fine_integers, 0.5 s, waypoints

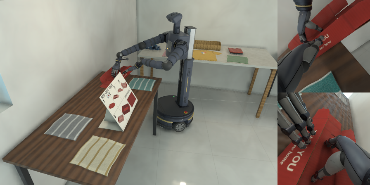R 719 27 796, 2 2 -100, 54 84 3, 96, tips 17 -12 123, 21 104 125, 5 104 126, -12 106 121, -28 104 102. L 573 107 807, 8 -4 -100, -84 54 -9, 25, tips 56 -104 74, 26 -141 101, 4 -146 109, -18 -144 97, -40 -121 88. Base. Camera 918 1998 1703, -19 -85 -50, -97 22 -1
71872,2746,79555,8879,29976,473,9600,1706,-1170,12327,2113,10417,12475,518,10360,12568,-1226,10649,12125,-2820,10417,10235,57336,10716,80664,-14748,27177,-1148,2451,5589,-10391,7432,2618,-14069,10053,445,-14615,10926,-1761,-14446,9740,-3957,-12109,8767,0,0,0

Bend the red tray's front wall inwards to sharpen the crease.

71720,2723,78707,8925,30084,274,9597,1783,-1281,12318,2127,10612,12453,391,10976,12577,-1231,10668,12120,-2775,10402,10270,53883,13150,80830,-14653,26979,-1851,2303,5589,-10398,7424,2709,-14321,9707,519,-14344,11238,-1752,-14437,9779,-4014,-12298,8501,0,0,1
